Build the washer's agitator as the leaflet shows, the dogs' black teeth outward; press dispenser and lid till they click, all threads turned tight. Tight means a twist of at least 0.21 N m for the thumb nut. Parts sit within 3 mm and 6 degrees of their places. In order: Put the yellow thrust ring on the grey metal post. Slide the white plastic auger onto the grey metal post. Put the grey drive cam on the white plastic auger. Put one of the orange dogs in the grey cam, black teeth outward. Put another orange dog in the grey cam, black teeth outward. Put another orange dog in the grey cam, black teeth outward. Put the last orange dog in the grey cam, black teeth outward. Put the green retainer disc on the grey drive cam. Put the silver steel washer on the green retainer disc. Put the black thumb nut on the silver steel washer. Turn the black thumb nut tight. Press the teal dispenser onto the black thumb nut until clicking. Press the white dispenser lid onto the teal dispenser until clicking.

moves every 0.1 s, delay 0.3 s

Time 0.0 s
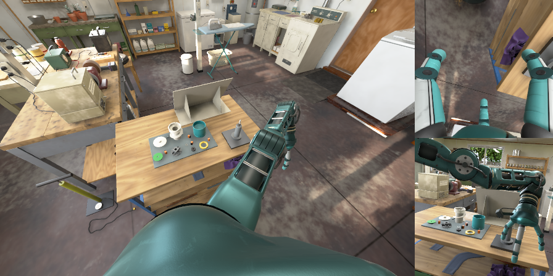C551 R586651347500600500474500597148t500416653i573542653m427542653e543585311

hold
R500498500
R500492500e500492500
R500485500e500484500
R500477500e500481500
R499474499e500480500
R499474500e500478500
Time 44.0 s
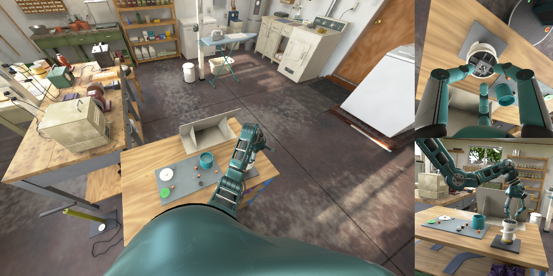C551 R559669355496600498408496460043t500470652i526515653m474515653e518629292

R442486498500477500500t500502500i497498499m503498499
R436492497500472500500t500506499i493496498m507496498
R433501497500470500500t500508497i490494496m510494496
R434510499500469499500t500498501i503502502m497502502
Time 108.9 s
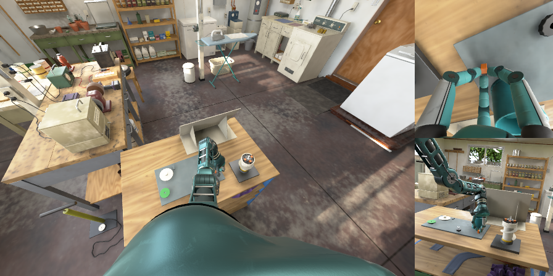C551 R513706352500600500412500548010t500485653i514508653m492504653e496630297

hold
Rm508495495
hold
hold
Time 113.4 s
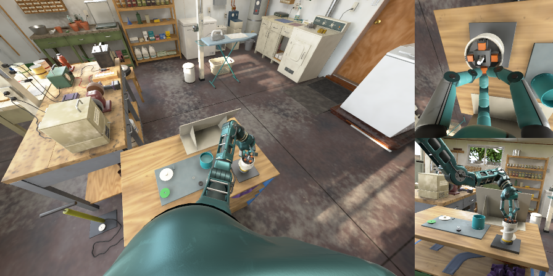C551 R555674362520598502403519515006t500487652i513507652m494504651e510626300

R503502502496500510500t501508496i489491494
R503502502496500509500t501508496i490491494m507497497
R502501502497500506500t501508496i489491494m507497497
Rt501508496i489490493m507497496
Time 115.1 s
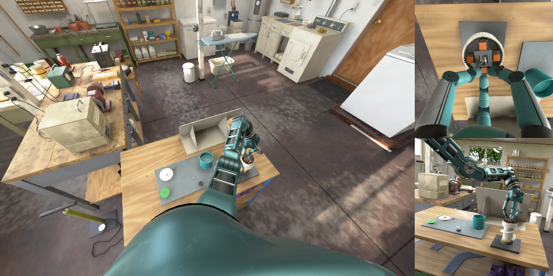C551 R556676363501600494401502514010t500485652i515508653m493504652e517616307

Ri499500500m494503501
R500499500
R500493500
R500486500t500499500
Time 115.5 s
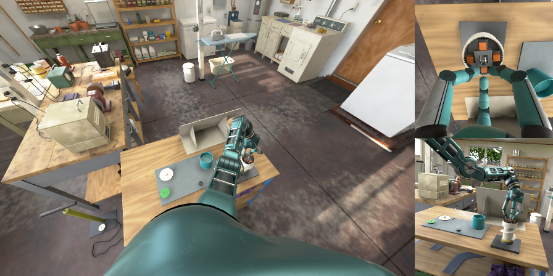C551 R556676363501600494401502514017t500482652i517510653m489506652e517616307

R500483500
R500484499
R500489500
R500495500
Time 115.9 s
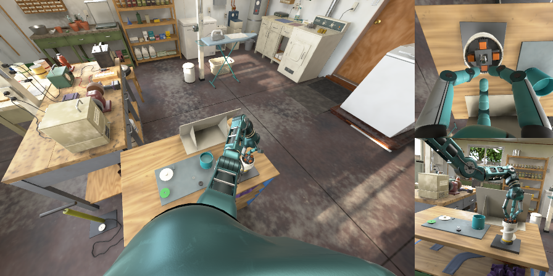C551 R556673363501600494401502514020t500482652i516509652m485509652e517616307

hold
hold
hold
R500499500
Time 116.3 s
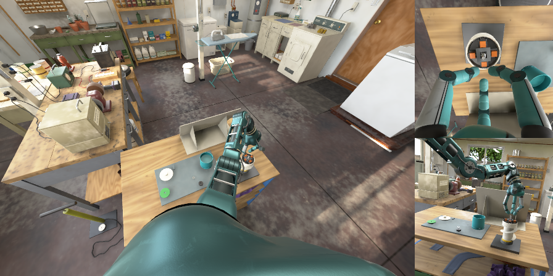C551 R556669363501600494401502514020t500481652i516509652m485509652e517616307

hold
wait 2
R499506499504496500500
R498512499506493501500
R498517498505494501500
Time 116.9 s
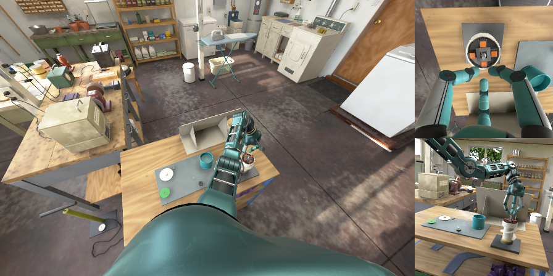C551 R556668363501600494401502514020t500481652i516509652m485509652e517616307

R499516500
R500512500
R500507500
hold
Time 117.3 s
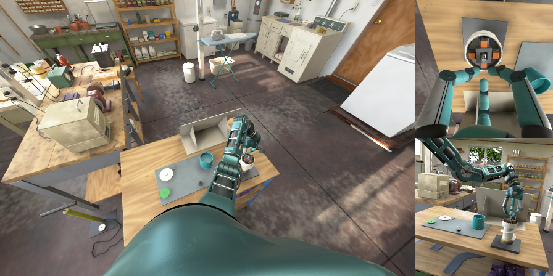C551 R556672363500600499400500508020t500481652i516509652m485509652e516621303

hold
hold
hold
hold
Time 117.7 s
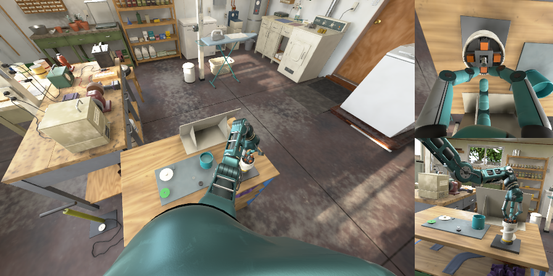C551 R556676363500600500400500507020t500481652i516509652m485509652e516622302

Rt500504501i496498500m504497500
hold
Rt500504500i496498500m505497500
Rt500506500i495497500m505497500
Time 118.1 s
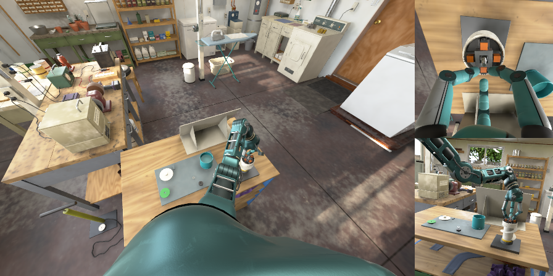C551 R556676363500600500400500508020t500482652i516509652m485509652e516622302

Rt500501500i500500499m505497500
Rm505497500
Ri500500499m505497500
Rt500506498i494496498m503498498
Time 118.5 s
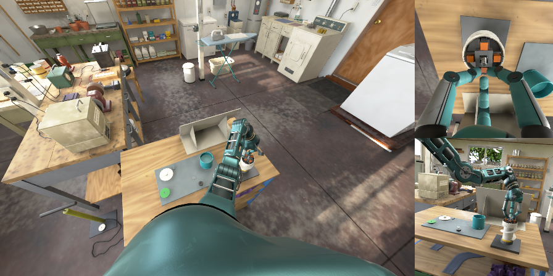C551 R556676363500600500400500508010t500486653i513508653m490506653e516622302

Rt500509496i490494496m506497495
Rt500507497i491495497m504498496
hold
hold
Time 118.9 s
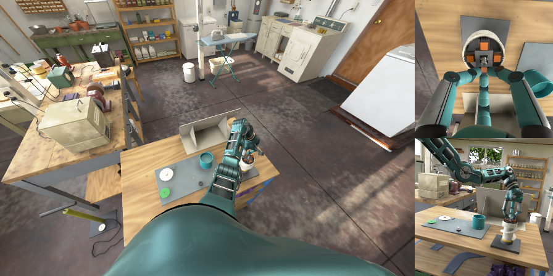C551 R556676363500600500400500508007t500486653i513508653m494503653e516622302

R500500501500501500500
R501500501500503500500
R502500501500505500500
R502500500500506500500
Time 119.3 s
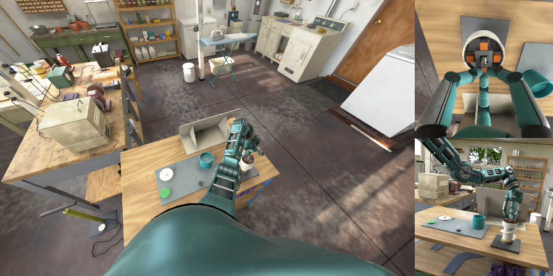C551 R556676363500600500400500508006t500487653i513507653m494503652e516622302

R502500500500505500500
R501500500500504500500
hold
hold
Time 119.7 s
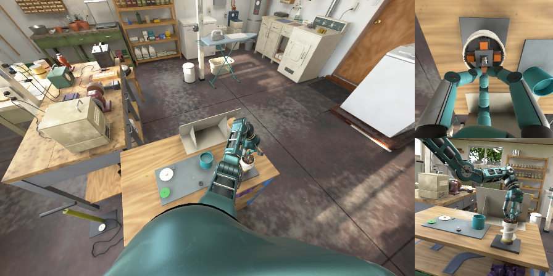C551 R556676363500600500401500514006t500487653i513507653m494503652e516620304

hold
hold
hold
Rt500503499i496498498m502499499
Rt500501500i499500500m501500500
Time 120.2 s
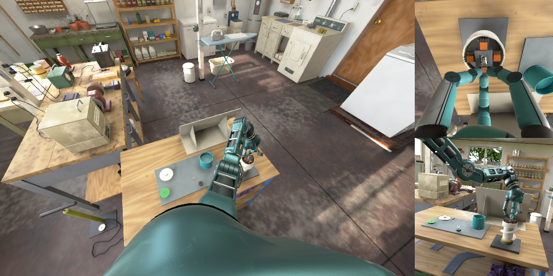C551 R557676363500600500401500517006t500487653i513507653m494503652e517619304

Rt500499500i501500500m499501500
Rt500498500i501501500m498501500
Ri502501500m498501500
Rt500497500i503501500m497502500
Rt500496499i504502499m493504500
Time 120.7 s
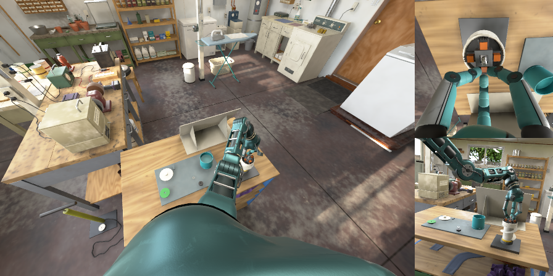C551 R557676363500600500401500517008t500486653i514508654m494504652e517619304

Rt500498499i502501499m493504500
Ri500500499
Rm497502501
R500496500m498501501
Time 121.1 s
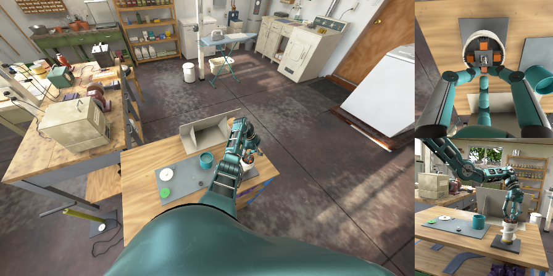C551 R557676363500600500401500517015t500482653i516509653m490506652e517619304

R500489500
R500484500
R500483500
R500486500
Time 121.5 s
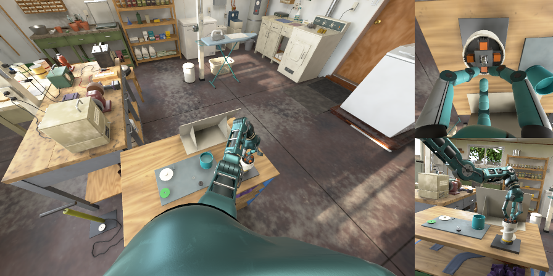C551 R557675363500600500401500517020t500482652i517510652m485509652e517619304

R500492500
R500497500
hold
hold
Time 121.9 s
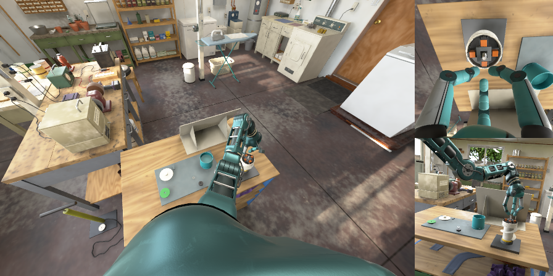C551 R557669363500600500401500517020t500482652i516509652m484509652e517619305

hold
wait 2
R494493499500499500500t500494500i504503500m495503500
R487489496500497500500t500489500i509505500m490506500
R471493491500493500500t500484500i514508500m486508500
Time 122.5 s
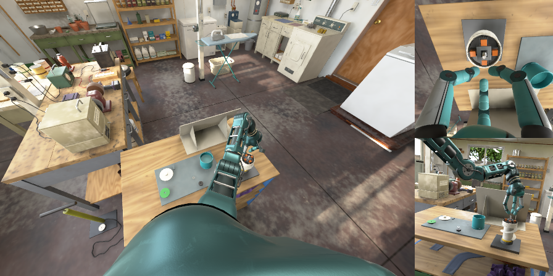C551 R557668363500600500401500517020t500482652i516509652m484509652e517619305

R456502485499490500500t500483500i516509500m484509500
R443508479499488500500t500486500i513507500m487507500
R438510476500487500500t500492500
R437510474500486501500
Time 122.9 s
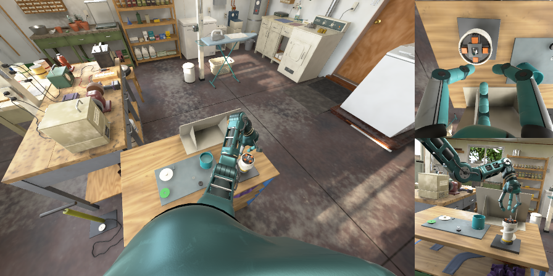C551 R548666361500600500401500510045t500468653i526515652m474515653e513622302

R439509474500485501500
R439510473499485501500
R439511473499485501500
R438512474499485501500
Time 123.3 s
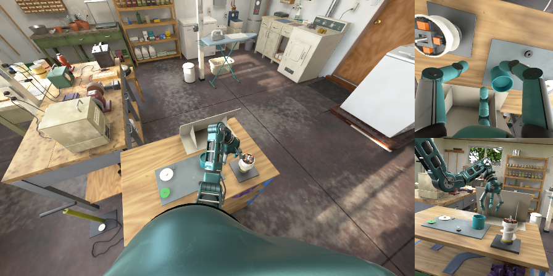C551 R524669352500600500400500492067t500458653i536521652m464521653e501634290

R438514476500485501500
R438516477500485501500
R439518478499484501500
R439520479499485501500
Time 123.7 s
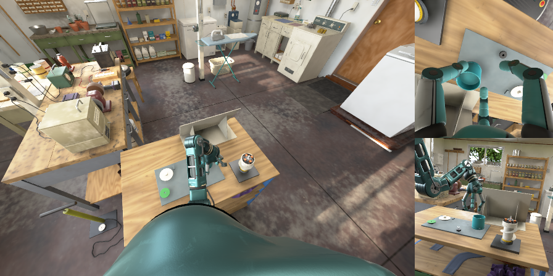C551 R499674341500600500404500470068t500458653i536521652m464521653e491642277

R439522480500485501500
R440524480500486501500
R441526480500486501500
R443527479500487501500
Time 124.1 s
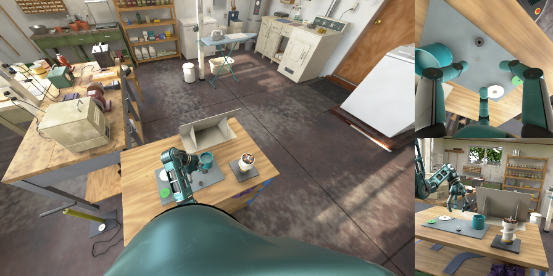C551 R474681332500600500413500451068t500458653i536521652m464521653e485645268

R448526479500489501500
R456522480500491501500
R465519483500492501500
R475514487500495501500
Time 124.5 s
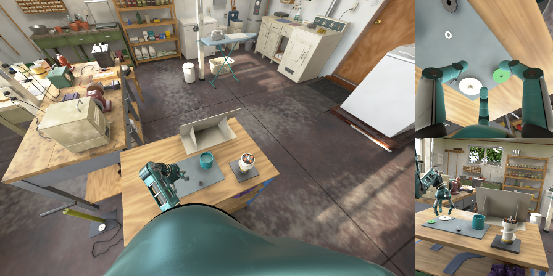C551 R450692323500600500424500435068t500458653i536521652m464521653e479645263

R484509491500497500500
R492504495500498500500
R497502498
hold
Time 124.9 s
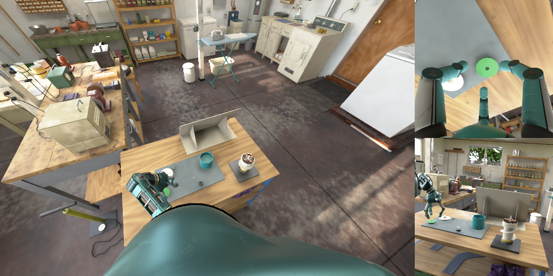C551 R437699317500600500431500428068t500458653i536521652m464521653e475644261

hold
hold
hold
hold
R500508500
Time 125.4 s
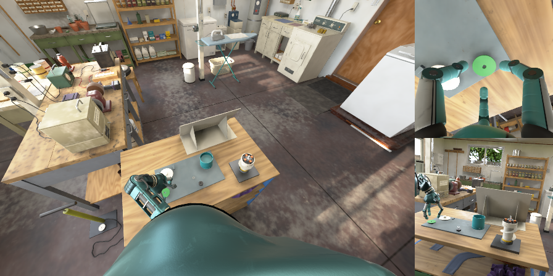C551 R435700316500600500432500427068t500458653i536521652m464521653e474644261

R500516500
R500520499
R500519500
R500513500
R500506500
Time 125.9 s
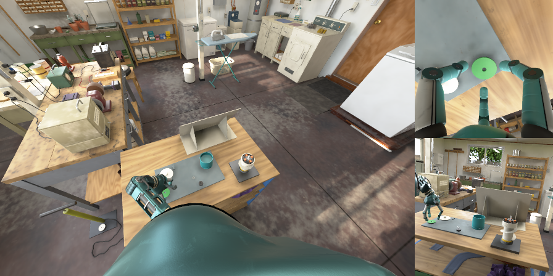C551 R435704316500600500432500427068t500458653i536521652m464521653e474644261

hold
hold
hold
Rt500505500i496498500m504497500
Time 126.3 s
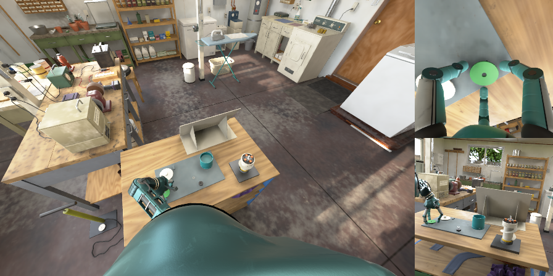C551 R435708316500600500432500427068t500458653i536521652m464521653e474644261

hold
Rt500505500i496498500m504497500
Rt500505500i496498500m505497500
Rt500505500i496498500
Rt500505500i496498500m504497500
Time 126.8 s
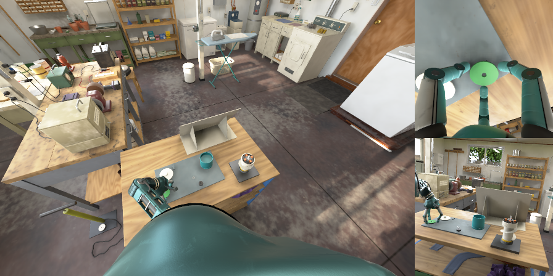C551 R435708316500600500432500427060t500462653i534519652m467519653e474644261

Rt500502499i498499499m502499499
Rt500505498i493496498m507496498
Rm508496497
Ri493496498
Rt500505499m507496498
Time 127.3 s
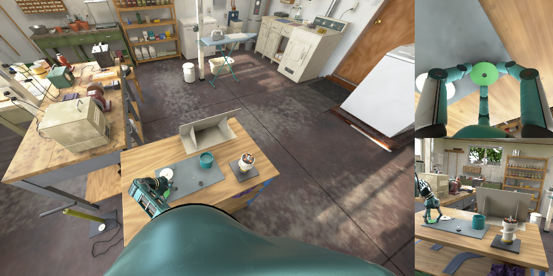C551 R435708316500600500432500427054t500466653i531518653m470518653e474644261

hold
hold
R501489501
R505477504500501500500
R519467512500504500500
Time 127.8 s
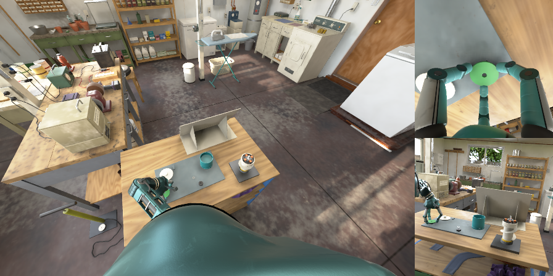C551 R435708316500600500432500427053t500466652i531518652m471517652e474644261

R534463520500508500500
R547460524499510500500
R554459523499511500500
R558461521500512500500
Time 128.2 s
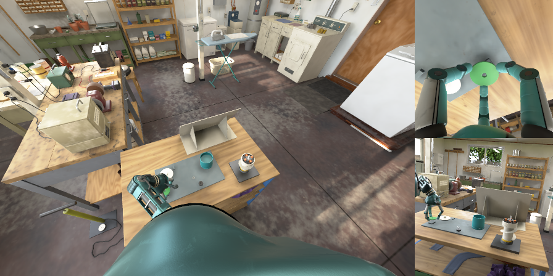C551 R438700318500600500430500429053t500466652i531518652m471517652e475644261

R560464518500513500500
R563466516500514499500
R564468515500515499500
R566473515500516499500
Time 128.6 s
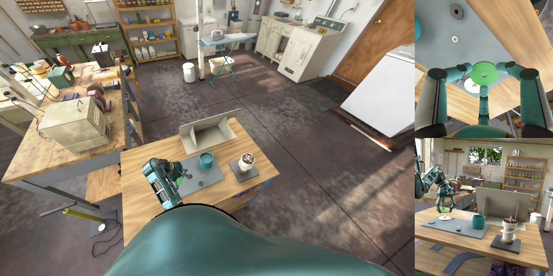C551 R459684327499600500420499440053t500466652i531518652m471517652e481645264

R568476516500516499500
R569481518500517499500
R568485521500517499500
R569490523500517498500
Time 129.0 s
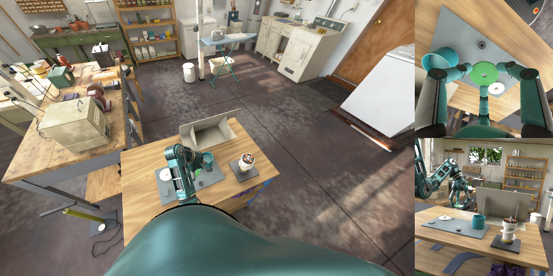C551 R485671333499600500409499458053t500466652i531518652m471517652e487644270

R569493524500517498500
R569497525500516498500
R569501525500515498500
R566504524500514498500
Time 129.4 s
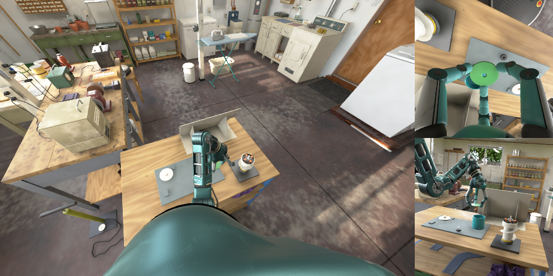C551 R513665341499600500402499480053t500466652i531518652m471517652e495640280

R561505521500513499500
R550506516501511500500
R539506512501509500500
R525505508501506499500
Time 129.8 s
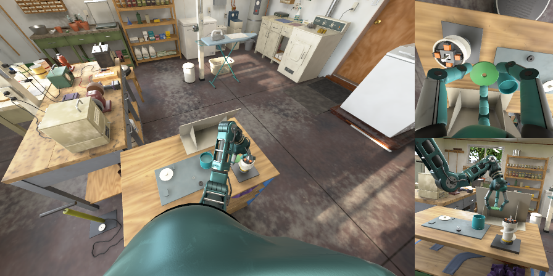C551 R541664350500600499400500502053t500466652i531518652m471517652e507632292

R514502505501503499500
R505501502
hold
R500500500
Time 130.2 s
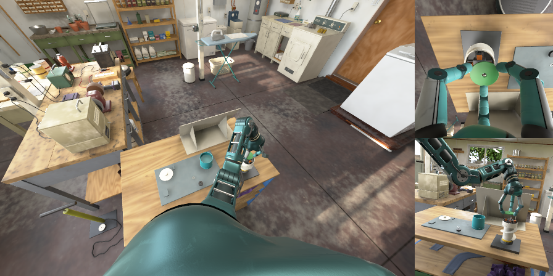C551 R558667355500600499401500515053t500466652i531518652m471517652e516625298

hold
hold
hold
hold
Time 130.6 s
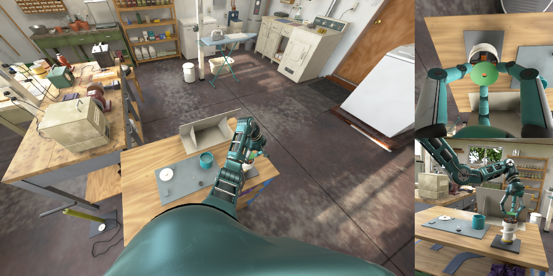C551 R559667356500600500401500516053t500466652i531518652m471517652e517624299

R500505500499501500500
R500509500498501499500
R500511500498500499500
R500511500
R500511500
R500510500
